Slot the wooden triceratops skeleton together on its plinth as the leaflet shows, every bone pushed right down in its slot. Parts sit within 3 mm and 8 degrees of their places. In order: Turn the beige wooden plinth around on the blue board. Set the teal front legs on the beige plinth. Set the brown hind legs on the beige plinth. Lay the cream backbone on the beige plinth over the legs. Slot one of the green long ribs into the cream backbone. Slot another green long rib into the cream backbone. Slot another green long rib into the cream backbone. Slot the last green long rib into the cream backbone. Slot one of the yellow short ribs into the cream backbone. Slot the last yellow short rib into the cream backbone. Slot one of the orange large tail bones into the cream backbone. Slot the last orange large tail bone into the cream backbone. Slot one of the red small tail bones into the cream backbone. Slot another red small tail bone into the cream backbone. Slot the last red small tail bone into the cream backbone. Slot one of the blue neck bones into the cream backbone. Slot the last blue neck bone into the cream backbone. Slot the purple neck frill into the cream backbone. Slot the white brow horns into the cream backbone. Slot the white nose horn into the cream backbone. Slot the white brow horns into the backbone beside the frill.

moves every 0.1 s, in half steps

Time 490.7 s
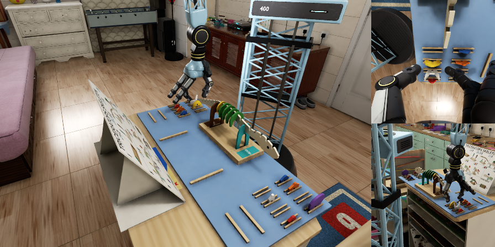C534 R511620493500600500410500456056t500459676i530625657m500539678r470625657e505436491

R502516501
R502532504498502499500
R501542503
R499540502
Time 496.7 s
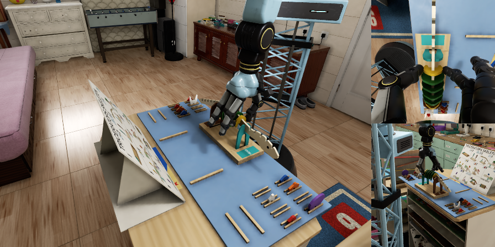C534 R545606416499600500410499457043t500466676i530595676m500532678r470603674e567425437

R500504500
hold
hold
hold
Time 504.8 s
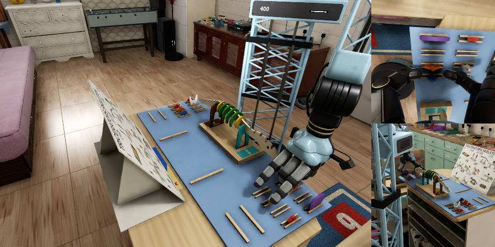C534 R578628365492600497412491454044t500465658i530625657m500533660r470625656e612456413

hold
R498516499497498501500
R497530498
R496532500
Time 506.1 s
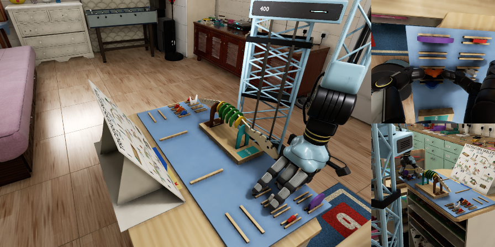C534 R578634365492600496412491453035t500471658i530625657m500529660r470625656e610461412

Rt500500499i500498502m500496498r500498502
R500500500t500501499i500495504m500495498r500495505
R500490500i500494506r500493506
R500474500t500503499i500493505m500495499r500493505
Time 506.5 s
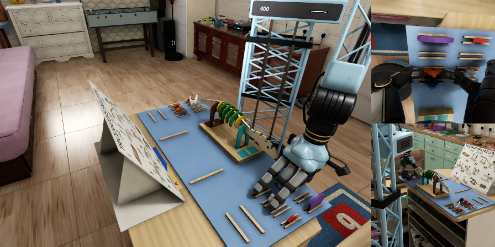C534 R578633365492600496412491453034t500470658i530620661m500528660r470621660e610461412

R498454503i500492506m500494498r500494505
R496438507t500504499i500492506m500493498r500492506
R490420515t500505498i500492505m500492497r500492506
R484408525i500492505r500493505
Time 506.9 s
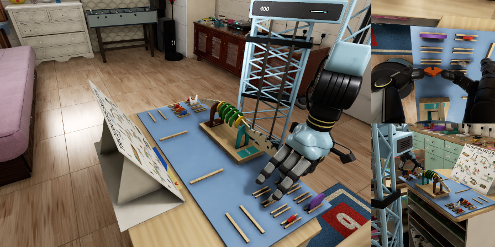C534 R577622366492600495412491453034t500470658i530611667m500527660r470612667e611450416

R474408540t500506498i500492505r500494504
R466416552i500492505r500494503
R460428565i500492505
R455438573t500505498i500492504r500496502
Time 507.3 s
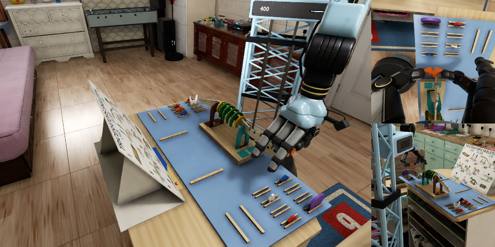C534 R571605376492600495412490453034t500470658i530602673m500528661r470604672e606433424

R452450581m500491496r500494503
R447460585r500493504
R448470588i500497501
R447476589
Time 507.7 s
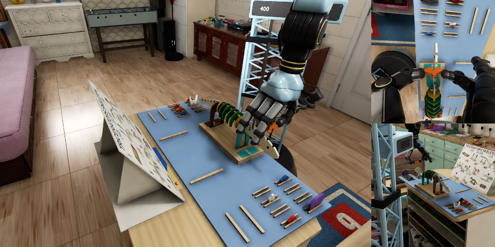C534 R561596393492600495412490453034t500470658i530596676m500528661r470598675e596421432

R444480590
R444484590
R444488590
R444492590
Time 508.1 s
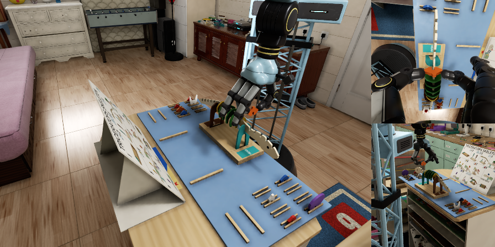C534 R550593411492600495412491453034t500470658i530594676m500528661r470597676e581414441

R444494590
R446498591
R445502593
R445506593501500498500
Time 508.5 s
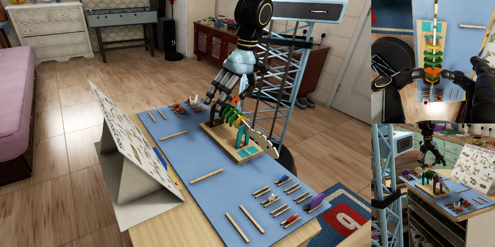C534 R540592430492600496412491453034t500470658i530594676m500528661r470597676e565410450

R443508592
R446512587
R454516575
R465520558
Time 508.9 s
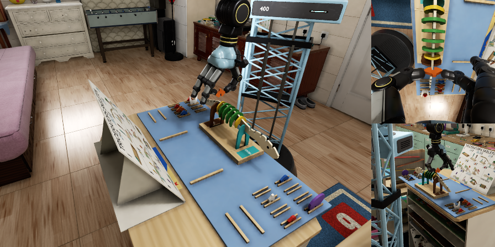C534 R529594447493600496412491453034t500470658i530594676m500528661r470597676e548411461

R478526534
R493530515
R498522503
hold
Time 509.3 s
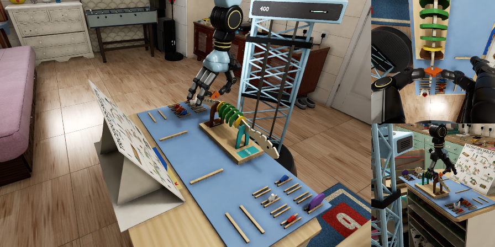C534 R526600451493600496412492453034t500470658i530594676m500528661r470597676e541415462

hold
hold
hold
R503504499497500505500
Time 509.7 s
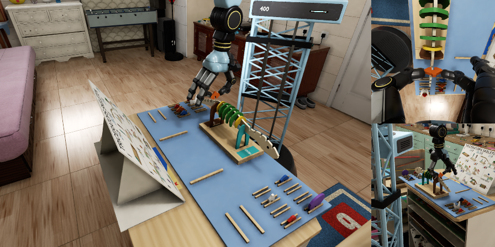C534 R526600452493600496412492453034t500470658i530594676m500528661r470597676e540416462

R503506502495500508500
R503510502
R500512500
R500516500
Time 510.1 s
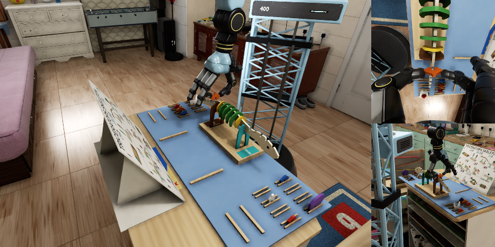C534 R527601452489599494412487453034t500470658i530594676m500528661r470597676e539417461

R500520500
R502520501
R500520500
R500516500
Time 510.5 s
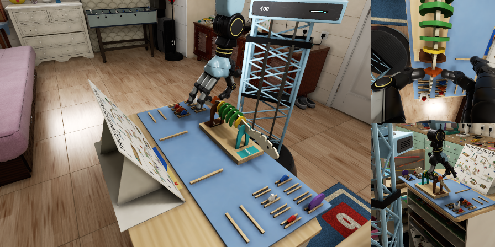C534 R527605452489599494412487453034t500470658i530594676m500528661r470597676e537421460

R500516500
hold
hold
hold
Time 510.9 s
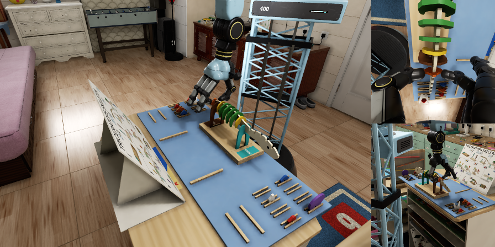C534 R527607452489599494412487453034t500470658i530594676m500528661r470597676e535423459

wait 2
R500500500t500502499m500495498
Rt500501500m500499500
Rt500499500m500501500
hold
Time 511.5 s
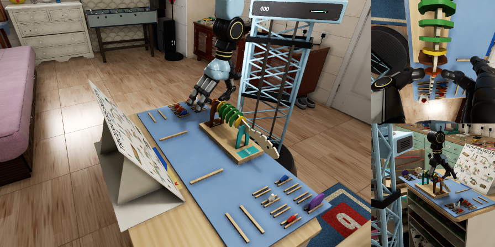C534 R527607452489599494412487453035t500470658i530594676m500528661r470597676e535423459

Rt500498500m500502500
Rt500498500
Rt500496500m500504500
Ri500514493r500513493
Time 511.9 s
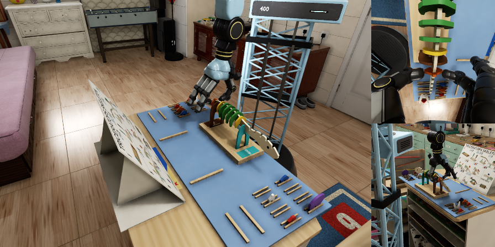C534 R527607452489599494412487453039t500468658i530594676m500530661r470597676e535423459

Ri500517491r500520488
Ri500517490m500501499r500520487
Ri500516489r500514489
Ri500514490r500509492
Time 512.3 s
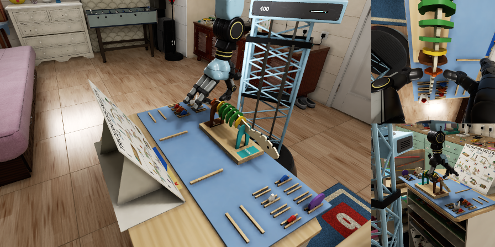C534 R527607452489599494412487453043t500466658i530614666m500532660r470618663e535423459

R500492500i500510492r500505496
R499478502r500505496
R491470506i500503498r500505496
R479476517501498498500r500504496
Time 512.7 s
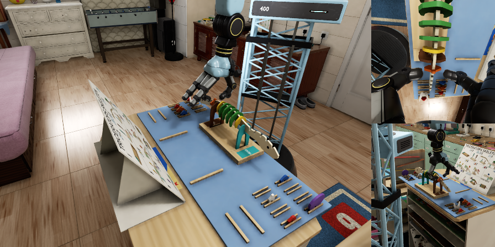C534 R526604452489599494412487453043t500466658i530624658m500532660r470622659e537420461

R460490532502500497500
R442504546503500495500r500503497
R431516555504500493500r500505496
R426524562504500493500
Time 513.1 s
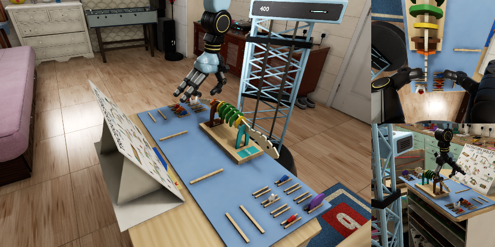C534 R516604461492600496412491453044t500466658i530624658m500532660r470622660e529420469

R425530561503500495500r500503497
R425534561503500495500
R429542559503502495500
R430548557503502495500
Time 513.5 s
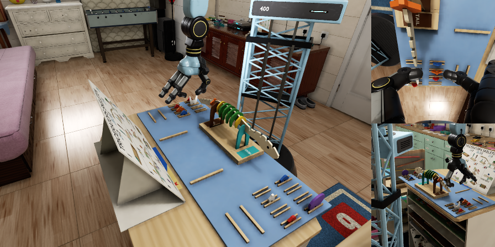C534 R502611473496600498412496453044t500466658i530623658m500532660r470625657e516427480

R439556551503500495500
R449562541503500495500
R468562527
R484556514
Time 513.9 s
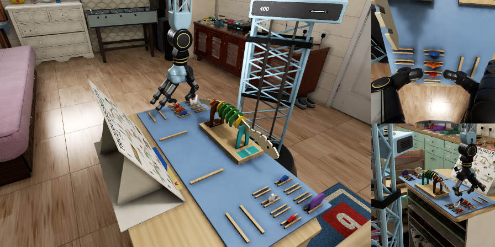C534 R492623482500600500412500453044t500466658i530623658m500532660r470625657e505439486

R495538504
R500518500
hold
hold
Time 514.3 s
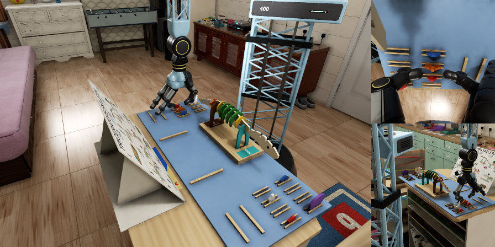C534 R491628482500600500412500453044t500466658i530623658m500532660r470625657e503444486

hold
R500516500
R499530502498500499500
R500532500
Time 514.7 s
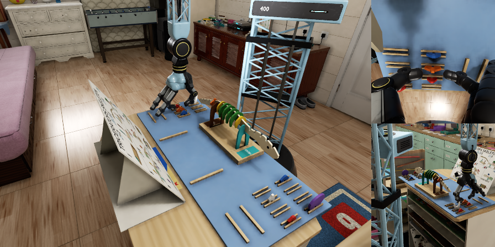C534 R491631482500600500412500453044t500466658i530623658m500532660r470625657e502447486

R499522502
R503510499
hold
hold
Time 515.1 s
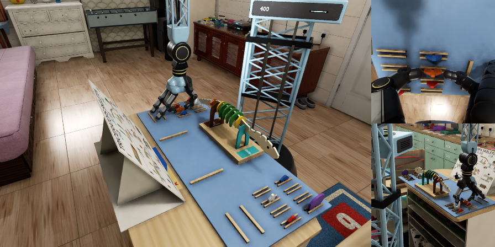C534 R491634482500600500412500453044t500466658i530623658m500532660r470625657e500449487

Rt500503500m500498500
Rt500506500m500495500
Rt500506500
Rt500505500m500495500
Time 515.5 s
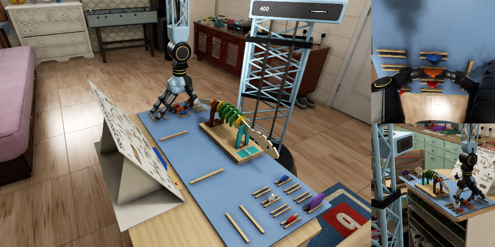C534 R491634482500600500412500453036t500470658i530623658m500529660r470625657e500449487

Rt500499500m500499500
Rt500500499i500500499m500497498r500498502
R500500500t500501499i500497502m500495498r500493506
R500488500i500496504r500493506
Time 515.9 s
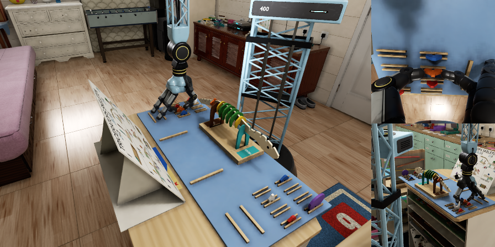C534 R491634482500600500412500453034t500470658i530618663m500527659r470621660e500449487

R501474498t500503499i500497502r500492506
R506454494t500504499i500498501m500495499r500492506
R518438488t500504498i500495503m500494498r500492506
R534426474t500505498i500492505m500493498r500492505
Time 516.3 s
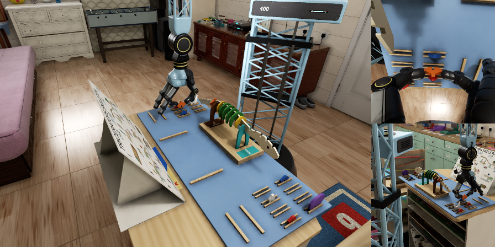C534 R493624481500600499412499453034t500470658i530614665m500527660r470612667e504441487

R548422462i500492505m500492498r500492505
R561424454i500492505r500492505
R566430450t500505498i500492505m500492497r500492505
R570436448i500492505r500492504
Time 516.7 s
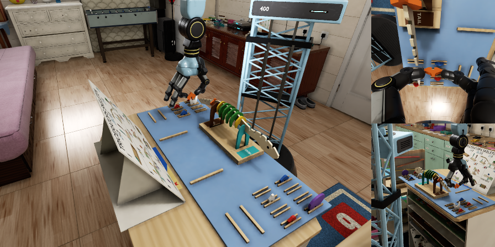C534 R505609471499600499412499453034t500470658i530604672m500527660r470602673e516426480

R572440444i500492504
R572446444i500493503r500496502
R571456446501500498500i500495502r500496502
R560472455
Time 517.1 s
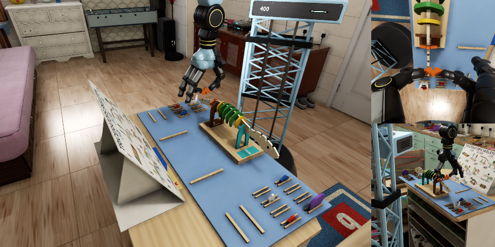C534 R519599460500600500412499453034t500470658i530596675m500527660r470596676e532416471

R544490464
R525510480
R510524492
R503520499
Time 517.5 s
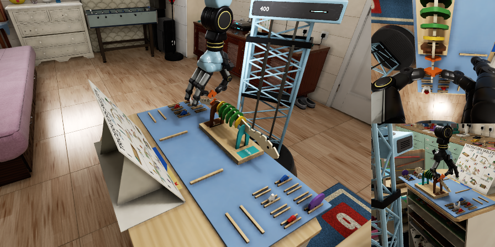C534 R524601456500600500412500453034t500470658i530596676m500527660r470595676e536416466

R500510500
R500500500
hold
hold
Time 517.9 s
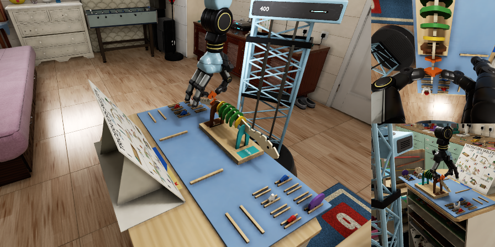C534 R524601456500600500412500453034t500470658i530596676m500527660r470595676e535417466

R500504500498496503500
R502508501495494508500
R503510502
R502512501
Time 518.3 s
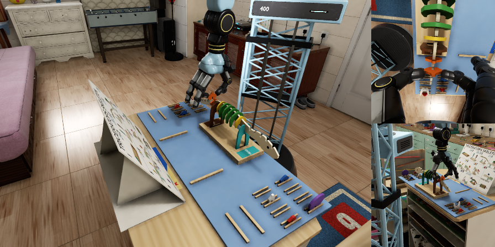C534 R524603457496600497413496451034t500470658i530596676m500527660r470595676e534418465

R500516500
R500520500
R500520500
R500520500
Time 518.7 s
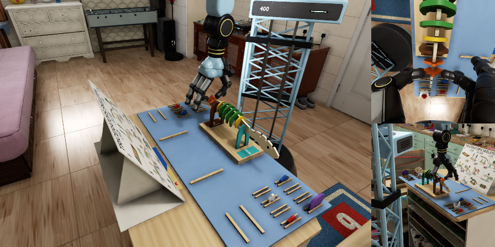C534 R524607456496600497413496451034t500470658i530596676m500527660r470595676e532422464

R500518500
R500514500
R500508500
hold
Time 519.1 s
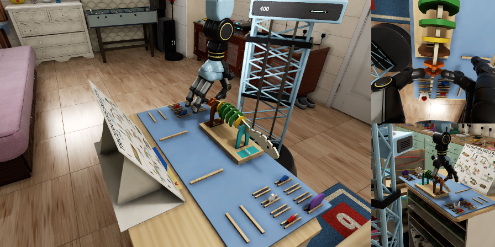C534 R524609456496600497413496451034t500470658i530596676m500527660r470595676e530425463

hold
Rt500504498i500499501m500494497
Rt500501499i500499500m500498499
Rt500499500i500500499m500501500
Ri500501500
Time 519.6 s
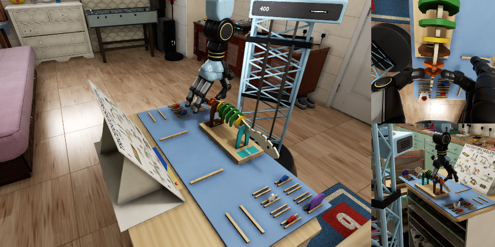C534 R524609456496600497413496451034t500470658i530594676m500527660r470595676e530425463

Rt500498500i500501500m500502500
hold
Rt500496500i500501499m500504500r500502499
Ri500515492m500504500r500516492
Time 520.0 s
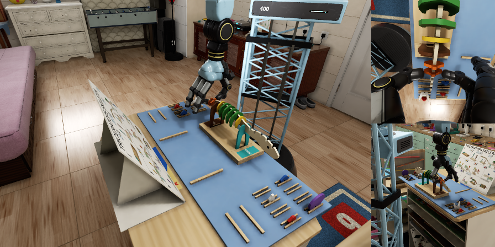C534 R524609456496600497413496451038t500468658i530596676m500529660r470595676e530425463

Ri500520489r500520488
Ri500519488r500520486
Ri500514490r500511491
Ri500510492r500510492
